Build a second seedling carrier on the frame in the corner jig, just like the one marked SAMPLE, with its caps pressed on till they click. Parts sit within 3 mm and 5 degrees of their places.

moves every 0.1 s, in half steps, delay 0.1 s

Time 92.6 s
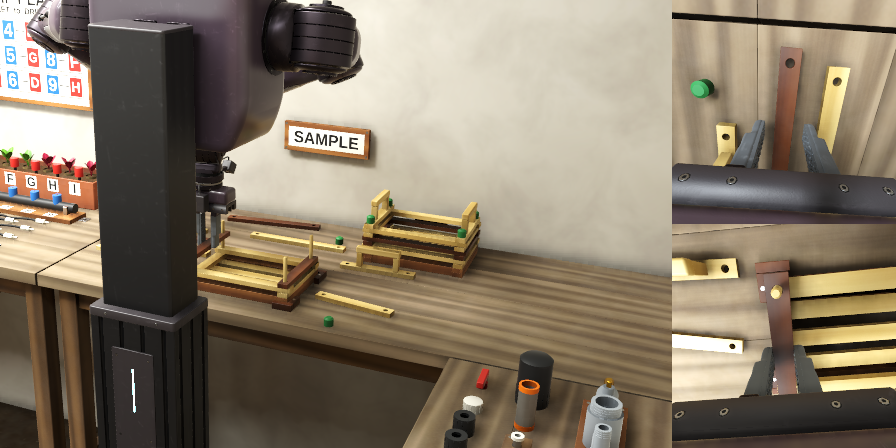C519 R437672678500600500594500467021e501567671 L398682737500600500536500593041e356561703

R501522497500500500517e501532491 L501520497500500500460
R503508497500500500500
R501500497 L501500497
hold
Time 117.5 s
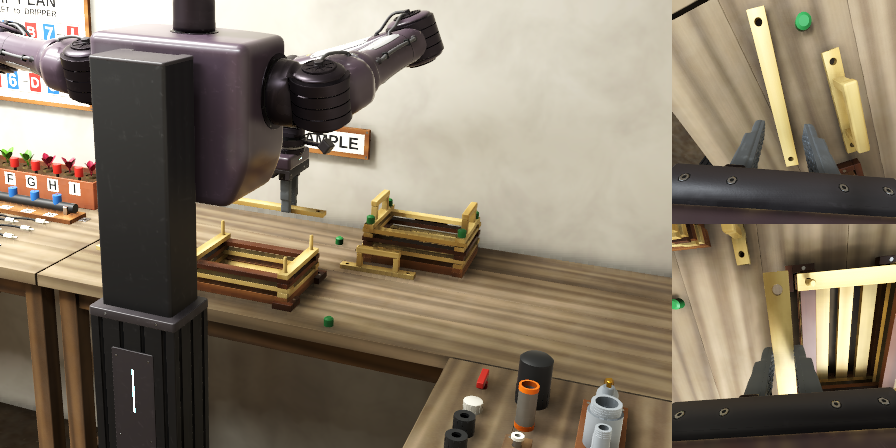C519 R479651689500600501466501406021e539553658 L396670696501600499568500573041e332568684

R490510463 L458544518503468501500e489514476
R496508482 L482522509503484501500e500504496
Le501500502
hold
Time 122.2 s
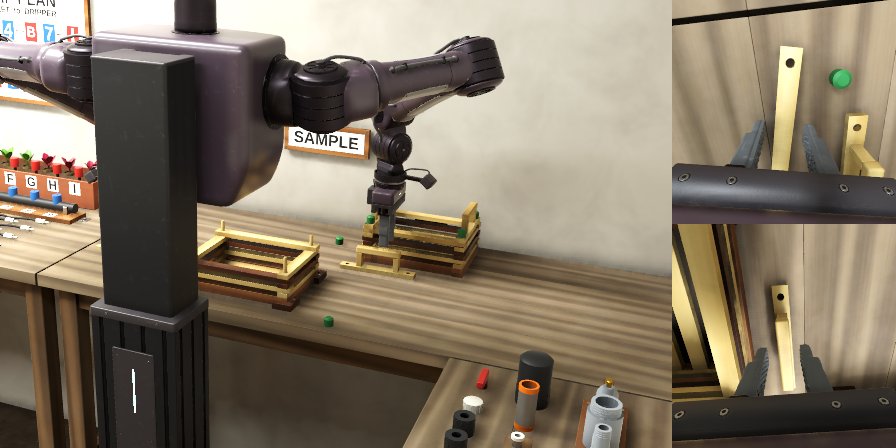C519 R533668689500600500469500405034e564562632 L388682700500600500551500586041e328574678

L501510497e507506508
hold
hold
hold
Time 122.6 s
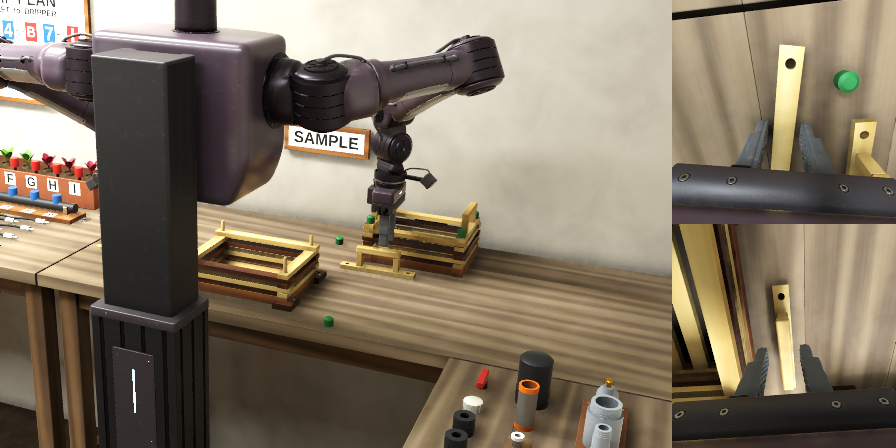C519 R533668689500600500469500405034e564561632 L388685700499600500551500586027e329575679

hold
L499494498
L499480498
L501460497
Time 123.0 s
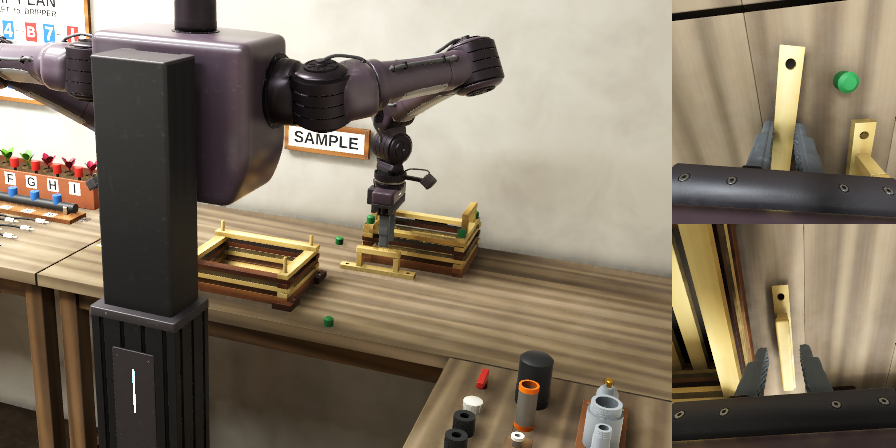C519 R533668689500600500469500405034e564561632 L388684700499600500551500586021e328575678

L505430496
L515408494
L539398490498498501500
L563400481498496501500
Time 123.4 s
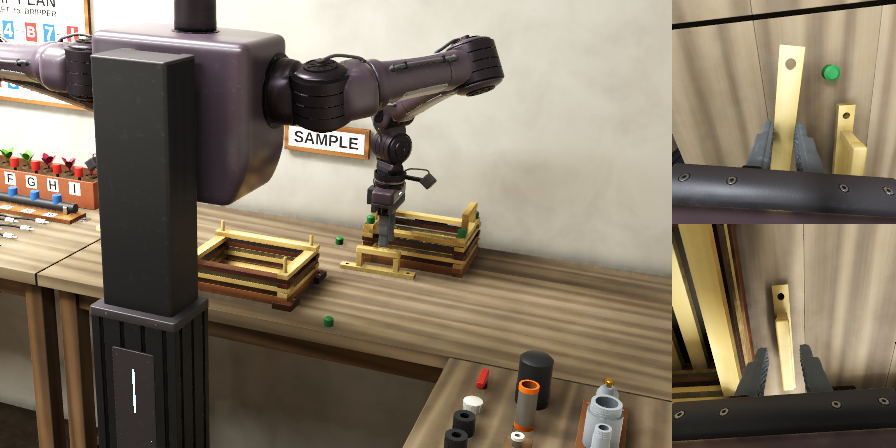C519 R533668689500600500469500405034e564561632 L390668699500600501550499586021e327572675

L591420468498496501500e555476578
L610442457500494500500e584456605
L613468447500492500500e616436611
L605488438500490500500e636434597
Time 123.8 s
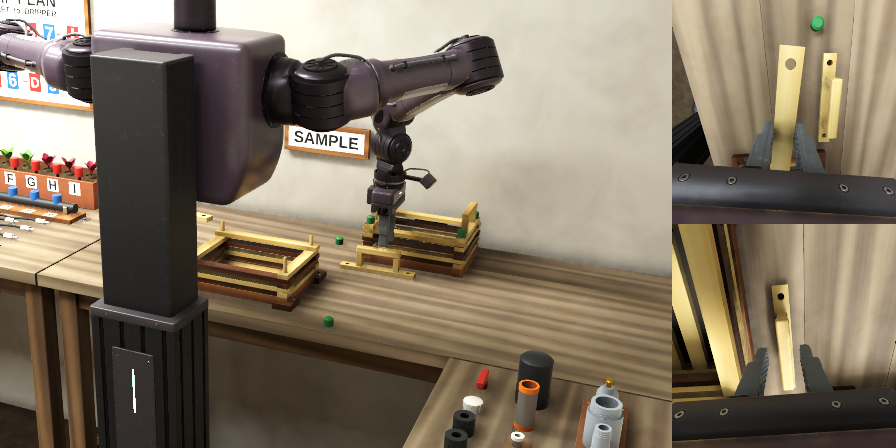C519 R533668689500600500469500405034e564561632 L411652692500600501547499588021e345563696

L599498427499488498500e640456578
L591500419497488499500e645482561
L587500412497490499500e657486544
L583500407499492498500e663476525
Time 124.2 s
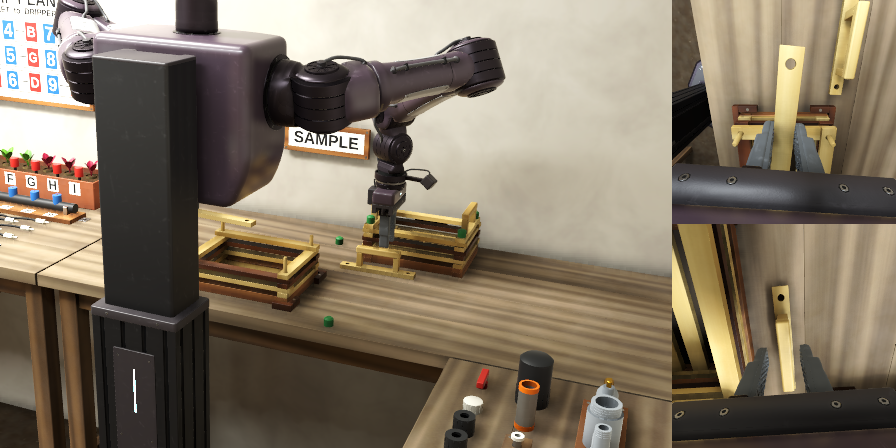C519 R533668689500600500469500405034e564561632 L432652676499600500539500592021e379556710

L569498410499492498500e646482503
L553500418499494498500
L532506441
L515508467500498500500
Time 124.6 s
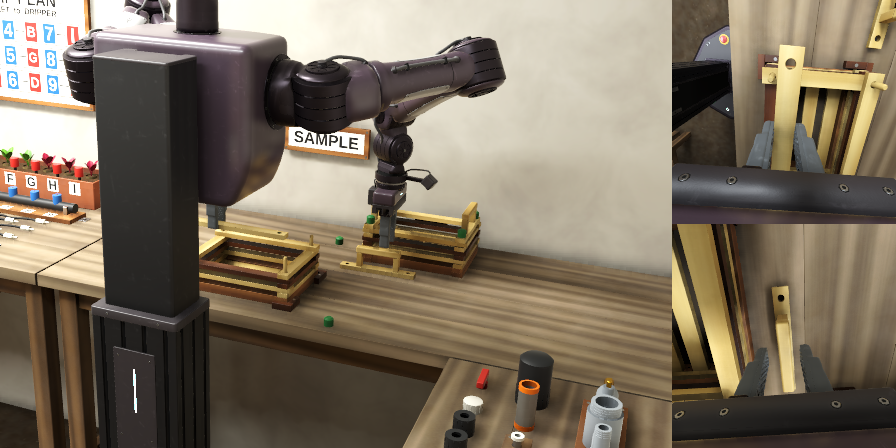C519 R534668689500600500469500405034e564561632 L447652657500600501535500594021e407554709

L505506485
hold
L497500499499500498500
hold
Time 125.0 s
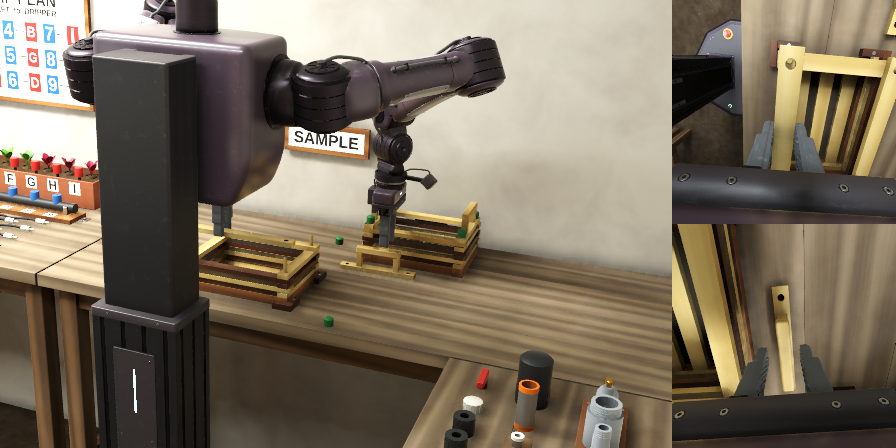C519 R533668689500600500469500405034e564561632 L448653655499600500534500594021e410555709

hold
hold
hold
L496498500
L494500500
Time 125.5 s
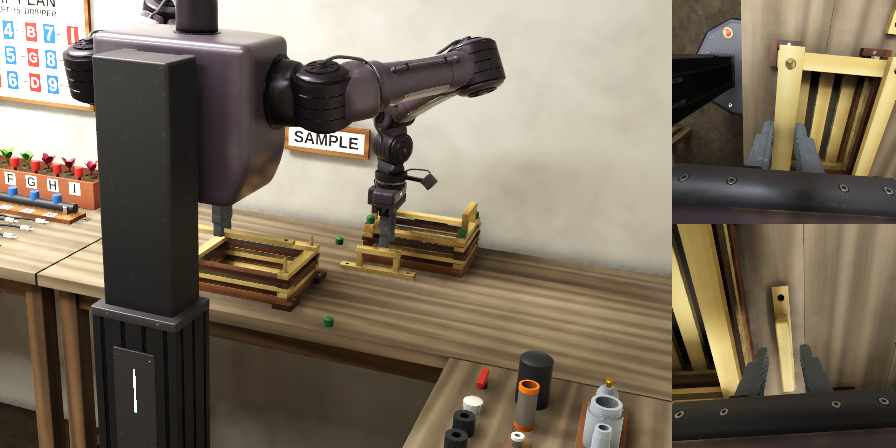C519 R534668689500600500469500405034e564561632 L448653655500600500534500594021e409555709

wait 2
L497498499
hold
L497508499
L497528499
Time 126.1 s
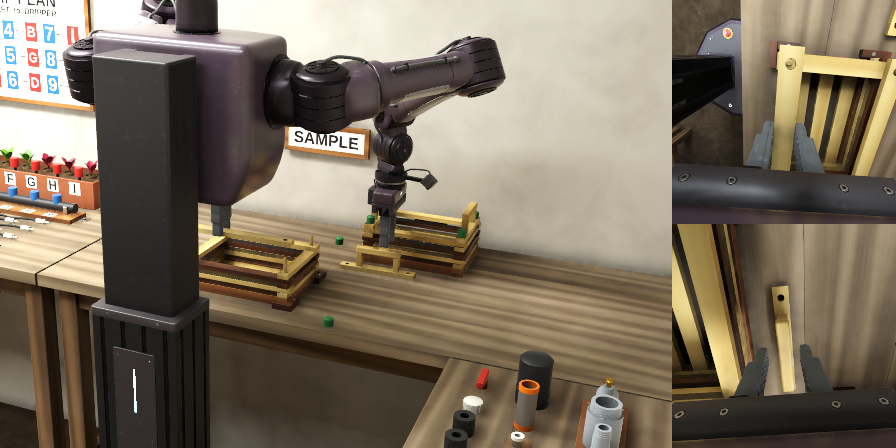C519 R534668689500600500469500405034e564561632 L448654655500600500534500594021e409556709

L499536498
R497498499 L499526498
R497506499 L497522499500500500500
R497522497 L497530499
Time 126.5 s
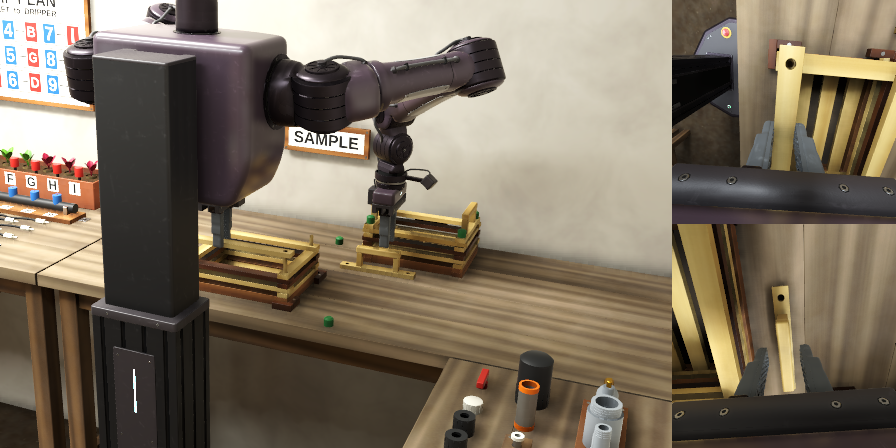C519 R534668689500600500469500405034e564561632 L448660655500600500534500594021e411560710

R497532497 L497534497
R497528499 L497530499
R497516499502500499466 L497518499500500500517
R497506499 L497506499
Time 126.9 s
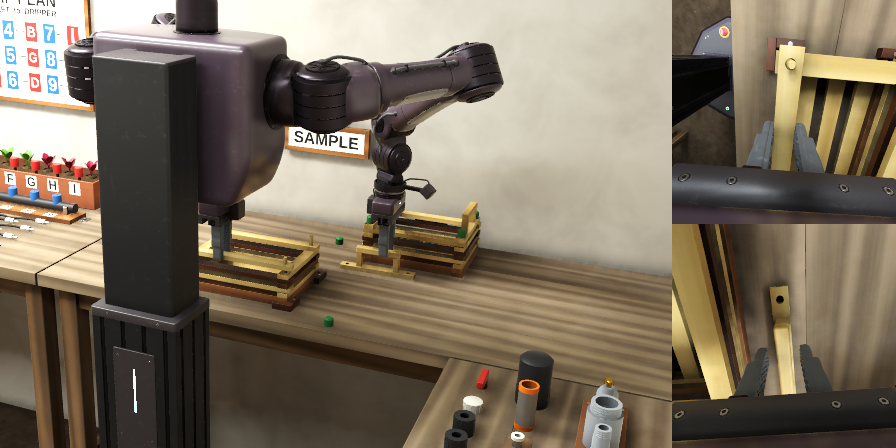C519 R533675689500600500469500405034e563565634 L448667655499600500534500594021e413566710

hold
hold
L497500499
hold
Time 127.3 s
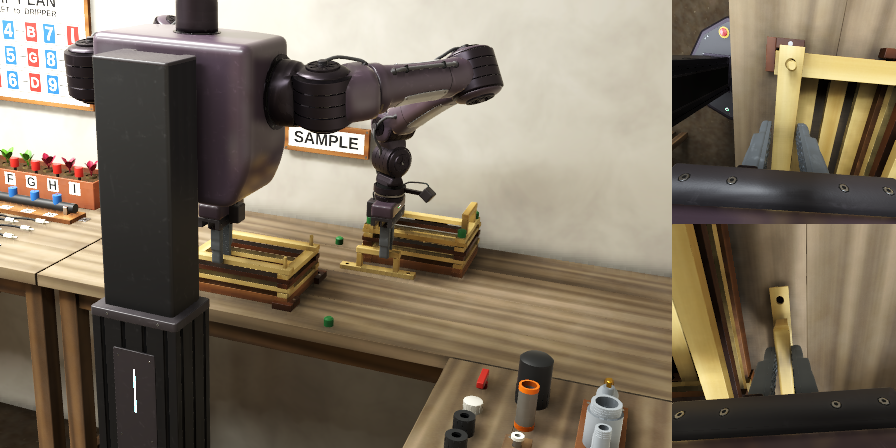C519 R533675689500600501469501405015e563565634 L448668655499600500534500594038e413566710

R497490499 L497492499
R496472495500496500500 L496474501
R490446485500488500500 L488464515500500500496
R478418463499472498500 L472470538e433464510
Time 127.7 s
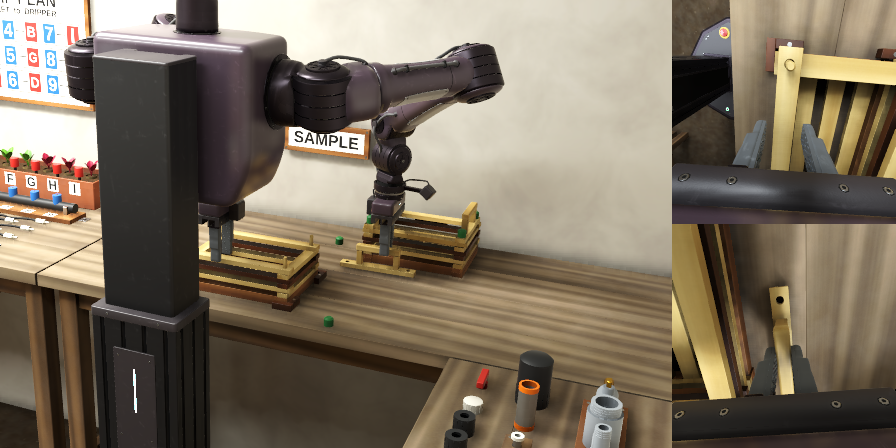C519 R533671688500600501472501404015e564562631 L447664656499600500534500594038e409562710

R460402444499450498500 L455480562e399466510
R442398430498430501500 L438490587e365474503
R430414426498420501500 L430498603500502500500
R419444432500414500500e491462493 L429500608
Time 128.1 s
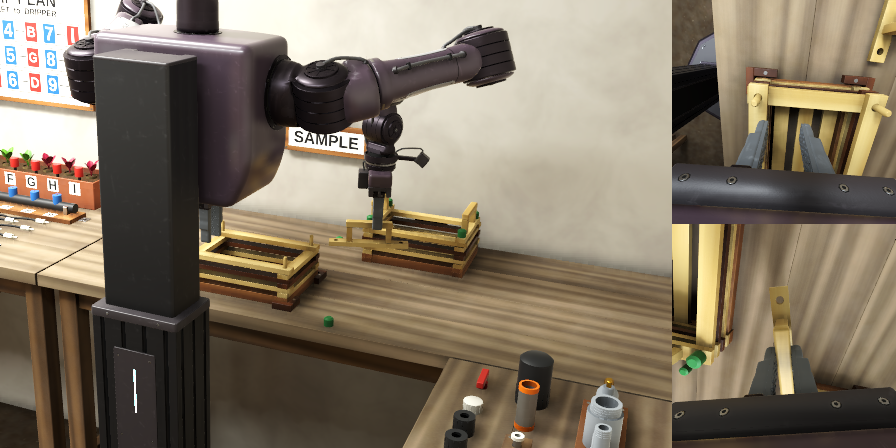C519 R525653677500600501506501400015e566554623 L439661669499600500534500594034e390557712

R411470445497412499500 L429500608502504499500e358508463
R406488458497412499500 L429500607e374520455
R400498471498416501500 L428506606
R404500482499424503500 L435514601500502500500
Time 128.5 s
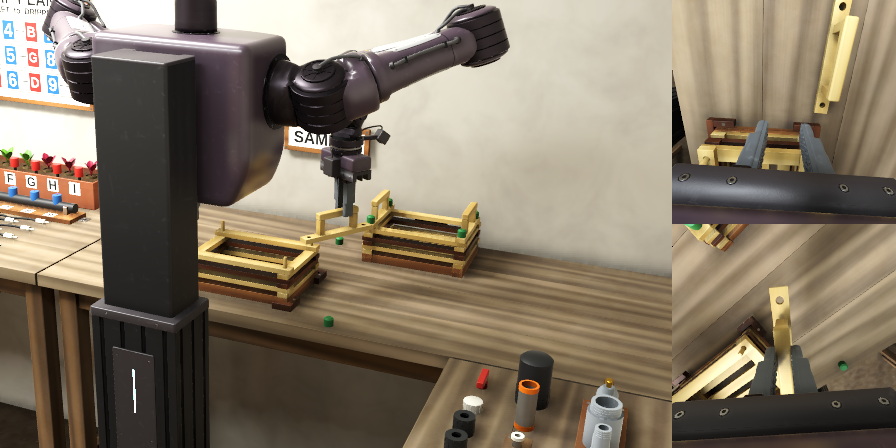C519 R506644665501600500567500426015e562546628 L423661693500600500536500593034e358558704

R422502491501440502500 L446522584e454530474
R450508497501462502500 L461532557
R476508498501480502500 L479530529503502501500
R493504498 L495514508
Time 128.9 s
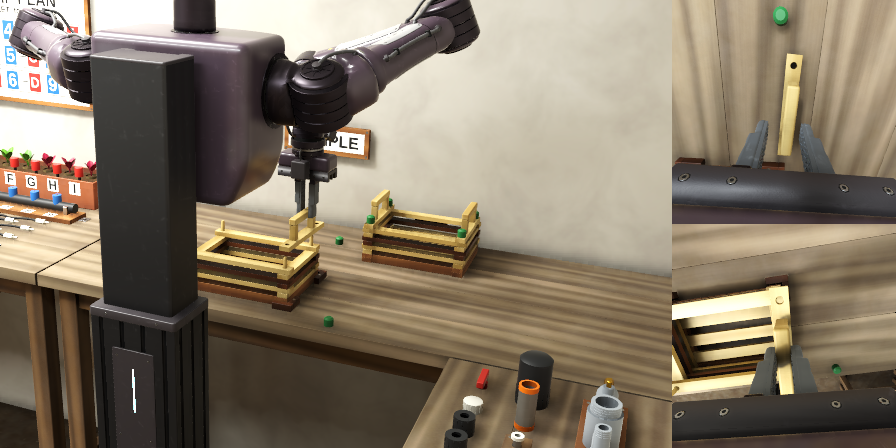C519 R488646663500600500594500465015e552544643 L410667713500600499537501593034e346564697

L502500499
hold
hold
hold
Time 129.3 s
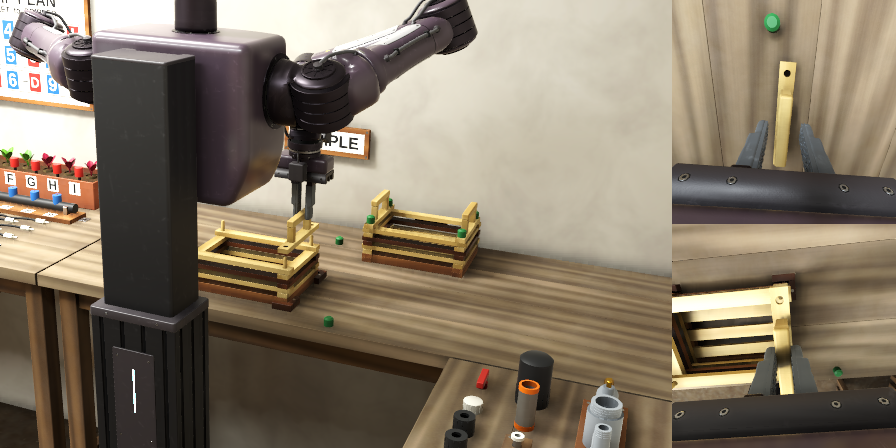C519 R488646663499600500594501466015e552544643 L410668714500600500537500593034e346564697

hold
L503498497
L505498496
hold
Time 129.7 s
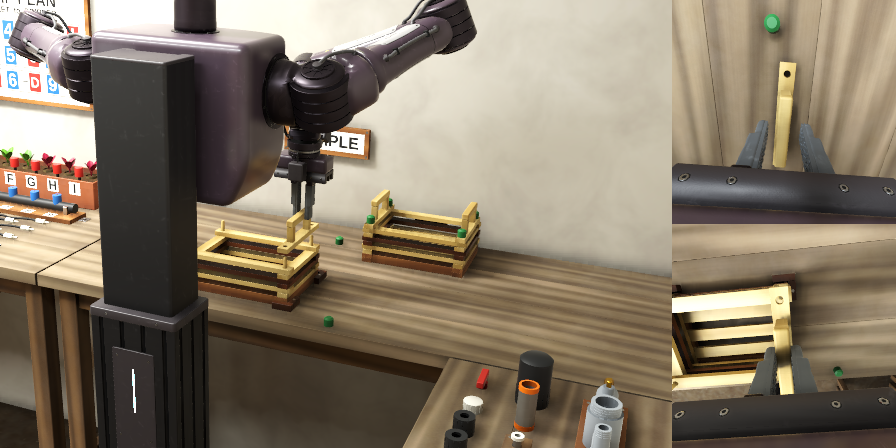C519 R488646663500600500594501466015e552544643 L410668714500600500537500593034e347564698

hold
hold
R501510497498500501500
R502520499496498501500
